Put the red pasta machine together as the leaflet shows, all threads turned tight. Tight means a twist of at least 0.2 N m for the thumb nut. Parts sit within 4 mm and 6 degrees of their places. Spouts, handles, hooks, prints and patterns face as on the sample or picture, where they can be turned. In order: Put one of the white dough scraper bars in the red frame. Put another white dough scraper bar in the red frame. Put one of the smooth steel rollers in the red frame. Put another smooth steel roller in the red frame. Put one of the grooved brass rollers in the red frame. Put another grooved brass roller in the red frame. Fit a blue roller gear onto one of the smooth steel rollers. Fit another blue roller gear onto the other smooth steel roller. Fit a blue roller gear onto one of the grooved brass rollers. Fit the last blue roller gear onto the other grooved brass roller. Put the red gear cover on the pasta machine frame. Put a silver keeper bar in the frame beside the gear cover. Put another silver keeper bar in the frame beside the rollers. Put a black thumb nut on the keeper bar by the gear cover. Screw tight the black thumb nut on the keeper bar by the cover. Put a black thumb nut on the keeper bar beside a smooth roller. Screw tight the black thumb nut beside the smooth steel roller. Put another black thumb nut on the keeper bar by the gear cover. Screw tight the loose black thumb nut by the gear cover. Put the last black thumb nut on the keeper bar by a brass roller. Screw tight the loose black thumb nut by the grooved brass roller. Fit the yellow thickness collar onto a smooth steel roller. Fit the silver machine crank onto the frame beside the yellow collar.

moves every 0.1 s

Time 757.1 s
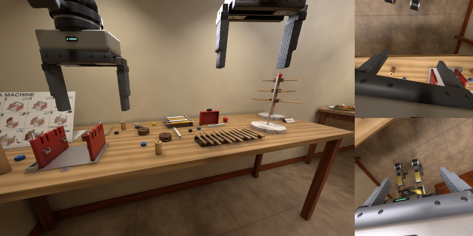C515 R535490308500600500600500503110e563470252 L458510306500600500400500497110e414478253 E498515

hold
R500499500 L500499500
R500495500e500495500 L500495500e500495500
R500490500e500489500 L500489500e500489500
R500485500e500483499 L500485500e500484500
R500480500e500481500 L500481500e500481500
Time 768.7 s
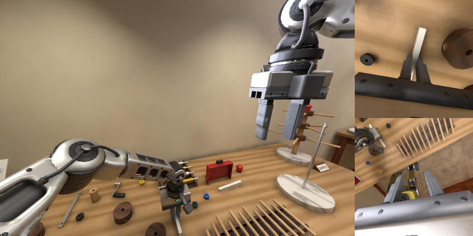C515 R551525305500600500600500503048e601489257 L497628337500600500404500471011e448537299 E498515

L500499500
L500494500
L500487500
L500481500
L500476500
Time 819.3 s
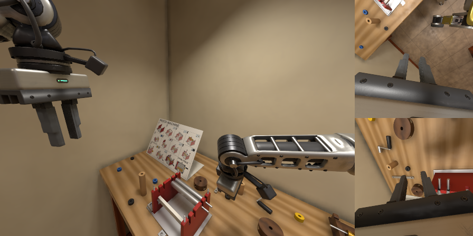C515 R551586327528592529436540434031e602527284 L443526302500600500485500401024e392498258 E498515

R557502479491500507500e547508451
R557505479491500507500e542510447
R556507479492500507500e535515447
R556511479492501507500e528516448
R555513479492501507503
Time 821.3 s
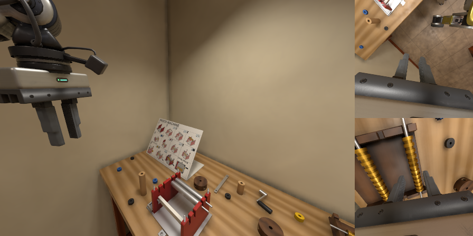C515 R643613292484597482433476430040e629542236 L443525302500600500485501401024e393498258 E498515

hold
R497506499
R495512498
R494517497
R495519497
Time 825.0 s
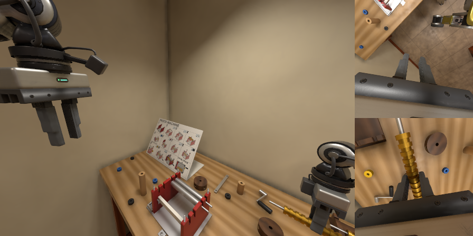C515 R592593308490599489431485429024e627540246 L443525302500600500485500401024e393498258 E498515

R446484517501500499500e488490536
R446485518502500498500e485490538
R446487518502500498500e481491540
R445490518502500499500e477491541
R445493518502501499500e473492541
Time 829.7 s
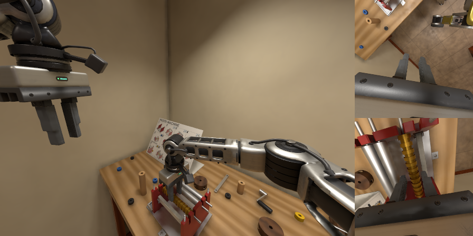C515 R497602338500600500430500429033e559537302 L443525302500600500485500401024e393497258 E498515

R510459498
R521468496
R536481493
R549493491500500500500
R556499490
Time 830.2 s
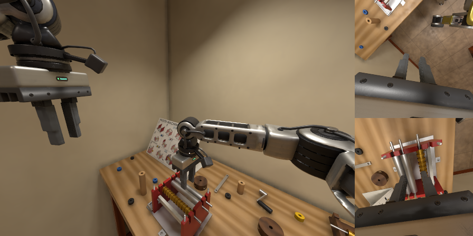C515 R512585335500600500430500429033e574530299 L443525302500600500485500401024e393497258 E498515

R558500490
R558500489
R559500489
R559500489
R558500490e541501467
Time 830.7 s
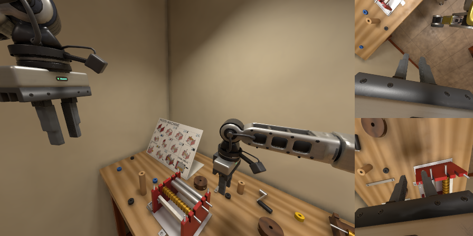C515 R540585330500600500430500429033e601531286 L443525302500600500485500401024e393497258 E498515

R558500490500499500500e537500465
R558501489
R559502489
R559504490
R558507490
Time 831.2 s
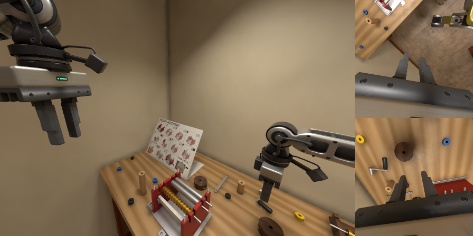C515 R575586324500600501431500428033e619534266 L443525302500600500485500401024e393497258 E498515

R557510489
R557512490
R557513490500500500503
R557515490
R557515490500500499500
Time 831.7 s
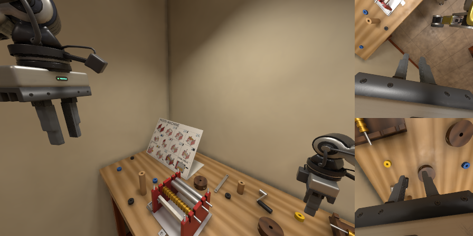C515 R606593318499600500431500428036e626538249 L443525302500600500485500401024e393497258 E498515

R556515490
R556515490
R557515490
R557515490500500500503
R556515490
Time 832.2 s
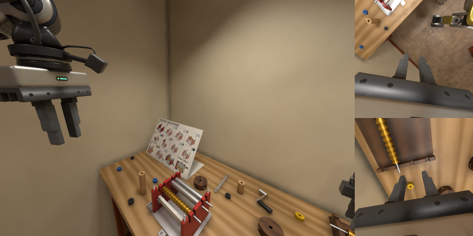C515 R637601313499600500431500428039e628541241 L443525302500600500485501401024e393497258 E498515

R555515490
R547515492500499499500
R537516494
R522516497e498500509
R509515499e500500506
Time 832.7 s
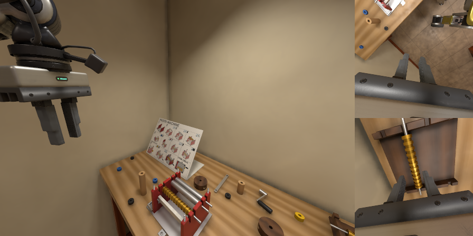C515 R659610308500600500431500428039e627542245 L443525302500600500485501401024e393497258 E498515

R501510500e500500502
hold
hold
R500500500
R500501500
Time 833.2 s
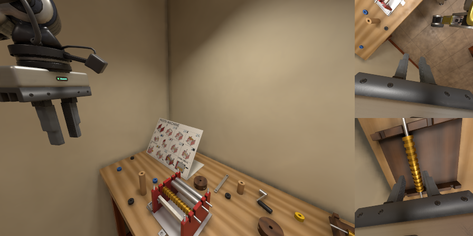C515 R659612309500600500431500427039e627542246 L443525302500600500485500401024e393497258 E498515

R499505500
R497511500
R497517500
R497520499
R499518499
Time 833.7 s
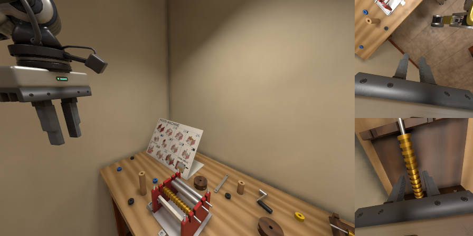C515 R658620308500600500431500427039e627543247 L443525302500600500485500401024e393497258 E498515

R500514500
R500508500
R500503500
hold
R500500500500500500461
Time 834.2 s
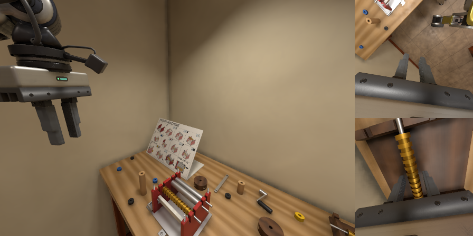C515 R658623308500600500431500428039e627544248 L443525302500600500485500401024e393497258 E498515

hold
hold
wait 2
R500494500
R500486500
R500475500
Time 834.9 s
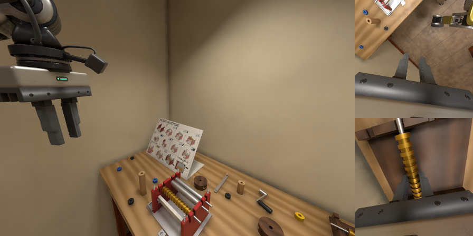C515 R658621308500600500431500427024e627543247 L443525302500600500485500401024e393497258 E498515

R500466500
R500469500
R500477500
R500487501
hold
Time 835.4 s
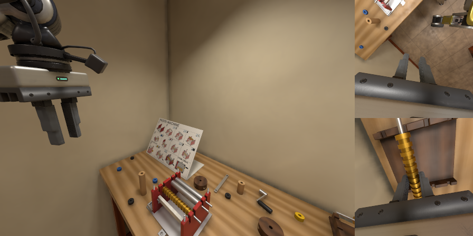C515 R658608308500600500431500428024e628541244 L443525302500600500485500401024e393497258 E498515

hold
hold
R491494500499495500500
R481488501498488499500
R470481503497479498500
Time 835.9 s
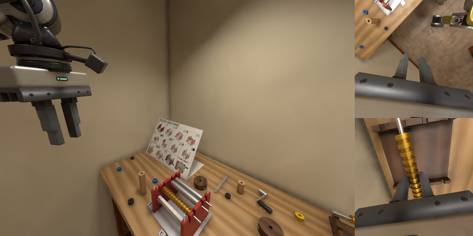C515 R653604309501600498440499420024e628541242 L443525302500600500485500401024e393497258 E498515

R461477504495473498500
R456474504494470499500
R455473504494468499500
R454474504494468500500
R453475504493468500500
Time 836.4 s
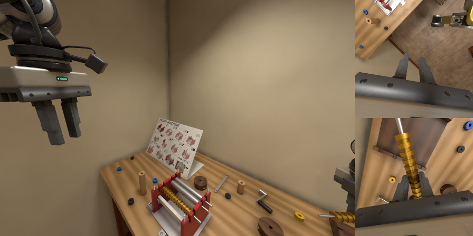C515 R629591311507599490494491401024e628539243 L443525302500600500485500401024e393497258 E498515

R453478505493469500500e495492517
R453481505494469500500e494490518
R455485505495468499500
R456488506497468497500
R455491506497468496500
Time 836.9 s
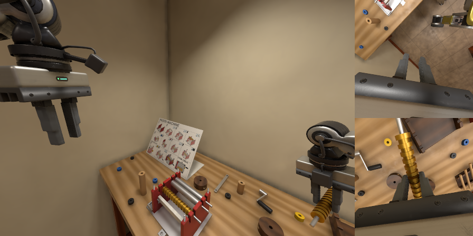C515 R605582314518598489550481416024e625535253 L443525302500600500485500401024e393497258 E498515

R454493506496468496500
R454494506495469496500
R455495507495469496500
R454497507495469495500e479489532
R453498507495469495500e476485532
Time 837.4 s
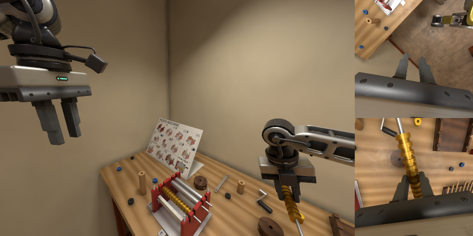C515 R580580317532595494586469460024e616531269 L443525302500600500485500401024e393497258 E498515

R449499508498469495500e472483532
R446501509500469495500e468480531
R445502509501469493500e461480532
R444503509500469492500e457486532
R444504509500469491500e452492531
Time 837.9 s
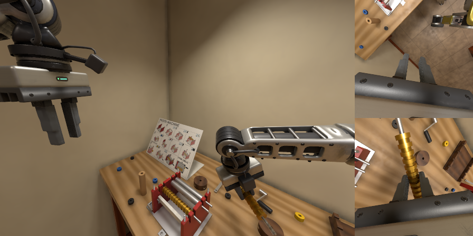C515 R551582322542590515589457514024e597522286 L443525302500600500485500401024e393497258 E498515

R444504510500471491500e448494528
R442504510501475491500e442488523
R440503510502480492500e437487518
R440502509503483492500e435495514
R439503509504485492500e437501509
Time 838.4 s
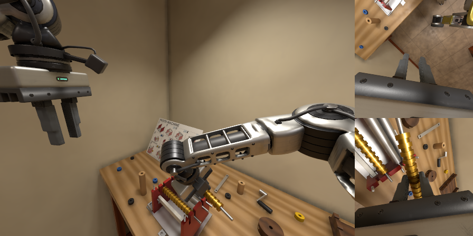C515 R519584327546581535568442545024e566518298 L443525302500600500485500401024e393497258 E498515

R440504509504485492500
R444506508504486492500
R459514506503490494500
R475521504502495497500
R489523503501498499500
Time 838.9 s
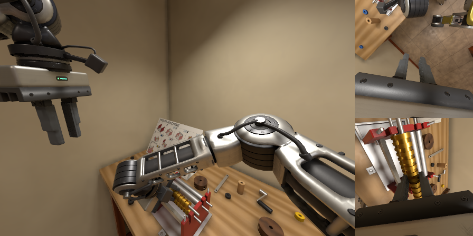C515 R497591330547574547552433553024e539523299 L443525302500600500485500401024e393497258 E498515

R497519501
R500511500
hold
hold
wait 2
R499501501
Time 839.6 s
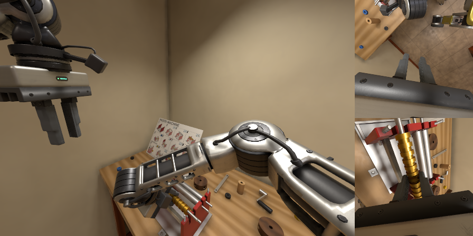C515 R496596331547574548552433553024e537527299 L443525302500600500485500401024e393497258 E498515

R497503502
R497506501
R499507500
R500508500
R500509500
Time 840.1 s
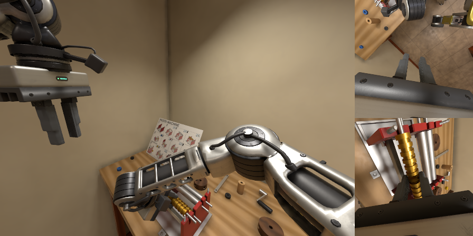C515 R496600331547574548552433553024e535529299 L443525302500600500485500401024e393497258 E498515

R500511499
R500513499
R500512500
R500509500
R500504500
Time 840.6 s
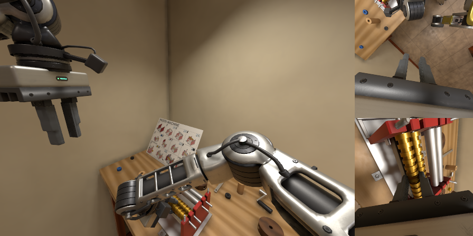C515 R496606331547574548552433553024e534533299 L443525302500600500485500401024e393497258 E498515

hold
hold
R500500500500500500510
R500500500500500500507
hold
hold
